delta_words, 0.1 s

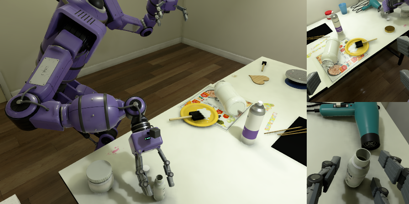R 14 576 394, 31 59 -75, -93 0 -38, 64. L 104 298 1157, 19 52 -84, -97 -2 -23, 128. Camera 1383, 0 57 82, 100 0 0

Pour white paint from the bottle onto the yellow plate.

R right 2 down 11 near 5 tipaway 0 L right 0
